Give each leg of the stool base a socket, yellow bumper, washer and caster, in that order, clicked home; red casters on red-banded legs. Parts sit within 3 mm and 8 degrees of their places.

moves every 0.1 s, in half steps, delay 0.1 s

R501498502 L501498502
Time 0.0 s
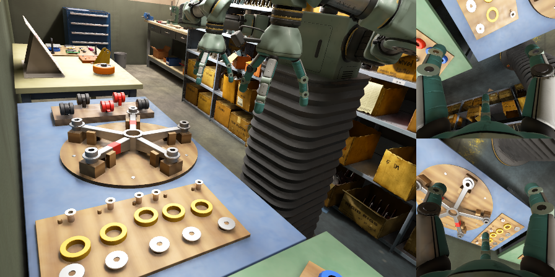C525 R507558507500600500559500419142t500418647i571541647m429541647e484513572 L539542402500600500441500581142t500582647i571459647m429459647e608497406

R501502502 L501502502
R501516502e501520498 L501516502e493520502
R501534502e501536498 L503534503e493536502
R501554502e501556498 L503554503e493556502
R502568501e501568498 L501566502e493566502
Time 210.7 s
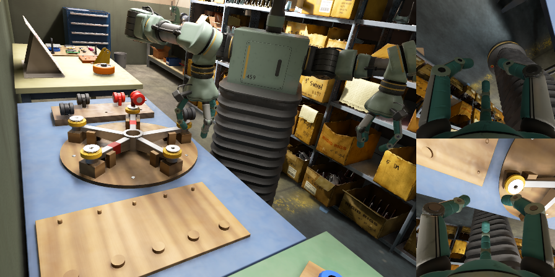C525 R503579439505600506464496593065t500460646i535520647m465520646e452521487 L627575437500600500407500463051t500534647i529483647m470483647e689523471

R446500568498490499500
R426500587498488501500
R409498601498486501500
R404498606499484502500
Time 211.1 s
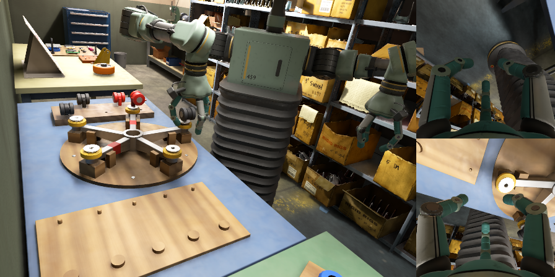C525 R497580447505600506460497592072t500456646i538522647m462522646e444521495 L627575437500600500407500463051t500534647i529483647m470483647e689523470

R399500609499482502500
R399500609499482502500
R399498609499482502500
R399498609500482500500
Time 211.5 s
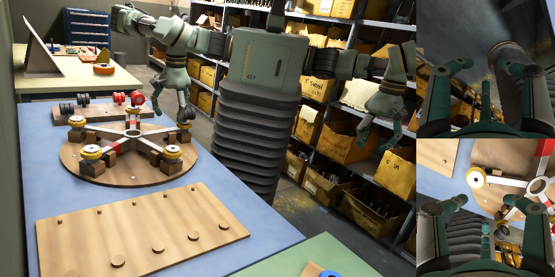C525 R483580462503600505452497588072t500456646i538522647m462522646e431521514 L627575437500600500407500463051t500534647i529483647m470483647e689523471

R400498611500484500500
R402498612499484502500
R406498615499484502500
R408498615499482502500
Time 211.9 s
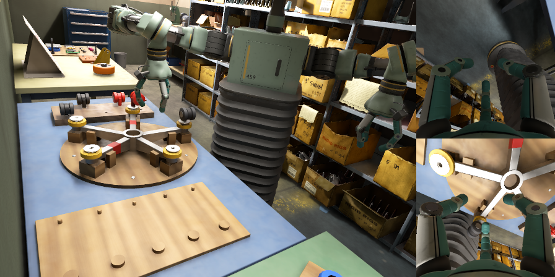C525 R464580482502600504443498582072t500456646i538522647m462522646e423523538 L627575437500600500407500463051t500534647i529483647m470483647e688523470

R410498616499482502500
R411498617499482502500
R415498620499482502500
R416500622499482502500
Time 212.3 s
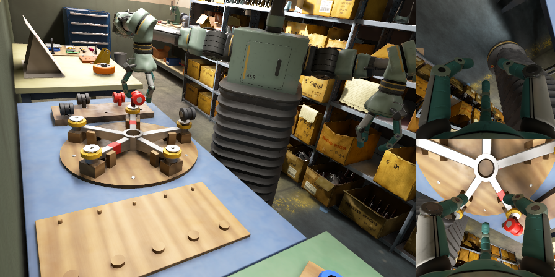C525 R451580498501600504436498577072t500456646i538522647m462522646e421530563 L627575437500600500407500463051t500534647i529483647m470483647e688523470

R420502623499482502500
R422502624499482502500
R425504627499484502500e552534627
R429504630499484502500e562506629
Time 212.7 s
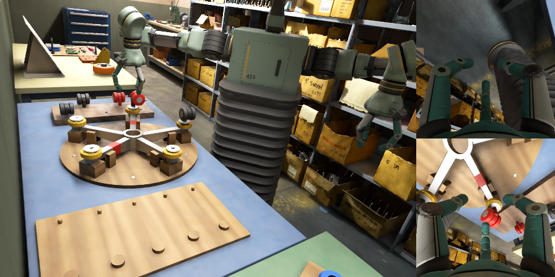C525 R435580520500600502428499570073t500456646i538522647m462522646e426541586 L627575437500600500407500463051t500534647i529483647m470483647e688523470

R430504632499482504500e569488625
R434504633499482504500
R438508634499482504500
R442512635499482502500
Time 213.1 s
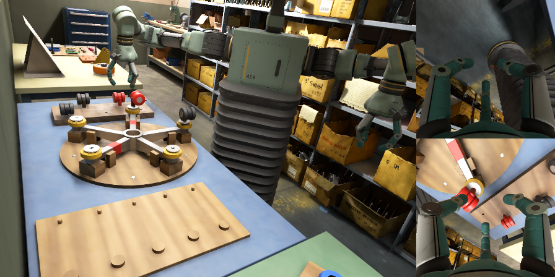C525 R424582541499600501422499563073t500456646i538522647m462522646e437542607 L627575437500600500407500463051t500534647i529483647m470483647e688523470

R445518636499482502500e578494584
R450524635499482502500e575500573
R454536635499486502500e574508564
R460548630499488502500e568510554
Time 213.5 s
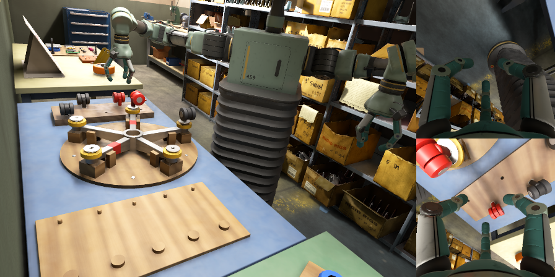C525 R414584563499600501416499555073t500456646i538522647m462522646e450540622 L627575437500600500407500463051t500534647i529483647m470483647e688523470

R469558612e559516543
R477566589e544530529
R488560557e527528516
R493548531e518528509
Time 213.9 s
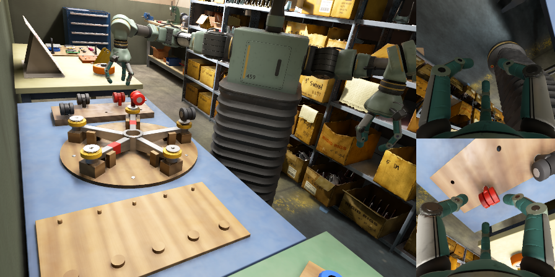C525 R408593582498600500413498550073t500456646i538522647m462522646e460543630 L627575437500600500407500463051t500534647i529483647m470483647e688523470

R498532514500500500500
R498518506499500498500
R501508502499500496500
hold
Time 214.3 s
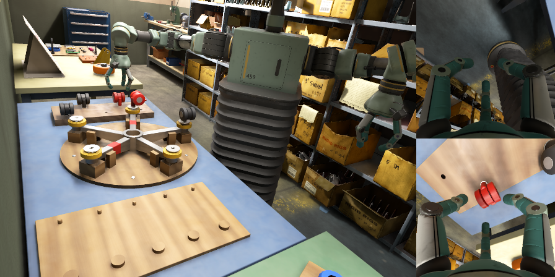C525 R407600586499600500413499550073t500456646i538522647m462522646e462547631 L627575437500600500407500463051t500534647i529483647m470483647e688523470

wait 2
R501498502
hold
R504498501
hold
R504498501
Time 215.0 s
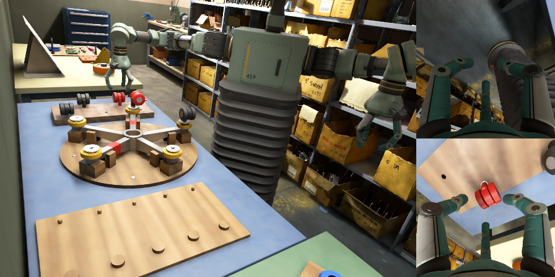C525 R407601586500600500413500550073t500456646i538522647m462522646e462546630 L627575437500600500407500463051t500534647i529483647m470483647e688523470

hold
hold
R500514500
R497530497
R497544497
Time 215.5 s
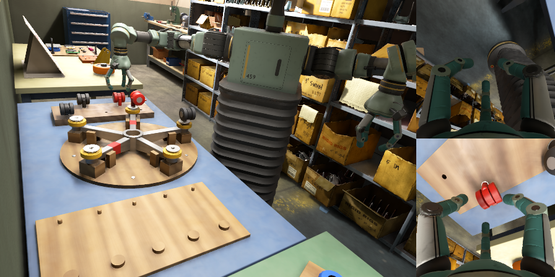C525 R408601586500600500413500550073t500456646i538522647m462522646e462547631 L627575437500600500407500463051t500534647i529483647m470483647e688523470

R499550498t500504500i496498500m503498500
R500546500t500505500i496497500m504498500
R502538501i496497500m504498500
R502522501t500504500i496497500m504498500
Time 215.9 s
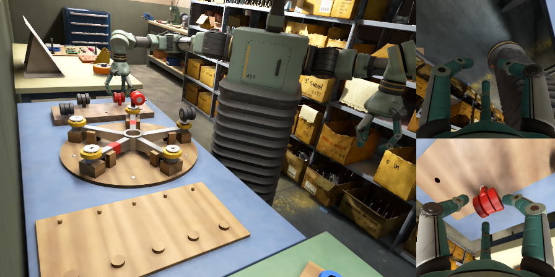C525 R407609585500600500413500550067t500459646i536521647m464521646e461550630 L627575437500600500407500463051t500534647i529483647m470483647e688523470

R502510501t500504500i495497500m504498500
Rt500504500m504498500
Rt500504500i501500500m504498500
Rt500504500i501501500m500499500
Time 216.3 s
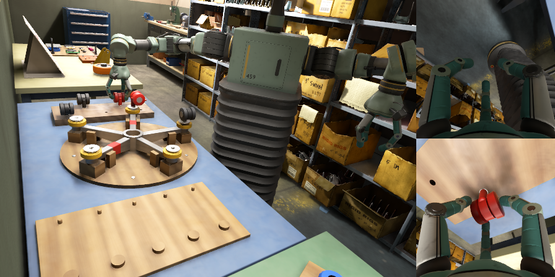C525 R407612585500600500413500550059t500463646i532518647m467519646e462552630 L627575437500600500407500463051t500534647i529483647m470483647e688523470

R501498502t500505499i492495498m506496499
Rt500516495i477486491m521487492
Rt500526489i465480482m534480482
R501496502t500529487i464479479m536479479
R501490502e498486501
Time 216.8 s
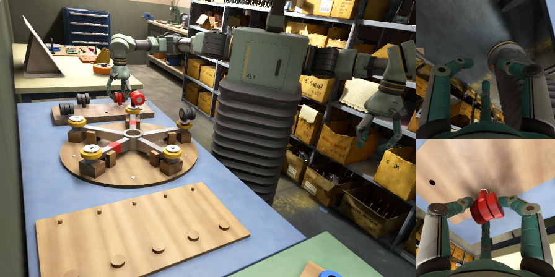C525 R407612585500600500413500550052t500466646i529517646m470518646e462552630 L627575437500600500407500463051t500534647i529483647m470483647e688523470

R503472503i465481480m534479480
R504452499
R506428487m534478480
R507414469500504500500e481460493
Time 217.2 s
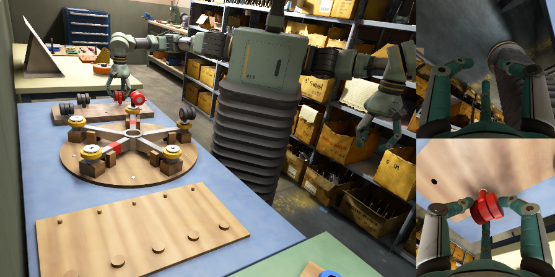C525 R407609585500600500413500550051t500467646i529516646m471518646e461549630 L627575437500600500407500463051t500534647i529483647m470483647e688523470

R511414437500512500500
R516422407500522500500
R520436385502528501500e433486448
R523446373502532501500e425492435
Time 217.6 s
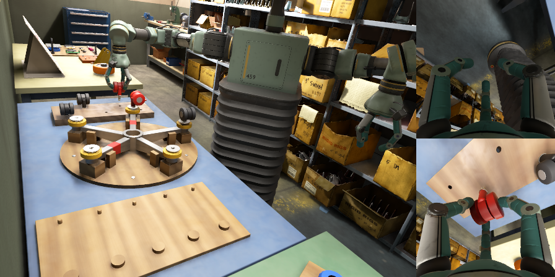C525 R408596577500600500416500555051t500467646i529517646m471518646e457543628 L627575437500600500407500463051t500534647i529483647m470483647e688523470

R524454370500532500500e423500427
R524458368500532500500e420502415
R522462367500532500500
R523466365500532500500
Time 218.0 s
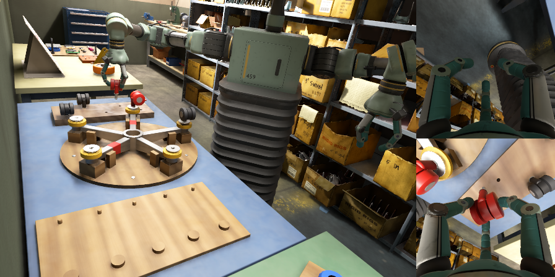C525 R411589559500600501426499567051t500467646i529516646m471518646e445542617 L627575437500600500407500463051t500534647i529483647m470483647e688522470

R523470365500532500500
R525472366500532500500m534477480e430488385
R525474366500532500500e436486378
R525474366500532500500
